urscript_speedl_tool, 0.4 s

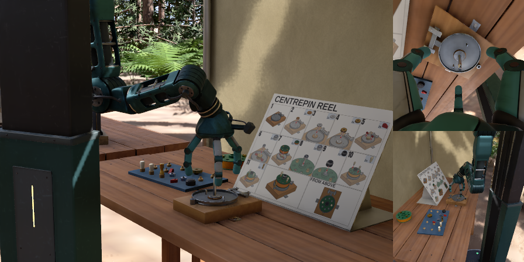R 48 378 1458, 1 100 0, -81 1 -58, 121, tips 0 -68 153, 59 34 153, -60 35 153. Base. Camera 477, 0 18 98, 100 -1 0

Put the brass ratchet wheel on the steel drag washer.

speedl(in_tool([-0.144, -0.076, -0.048, 0.25, 0.22, -0.16]), a=5)
rq_move(95)
set_thumb([0.000, 0.022, 0.000])
set_index([-0.030, -0.017, 0.000])
set_middle([0.026, -0.015, 0.000])
set_base([0.000, 0.000, 0.000])
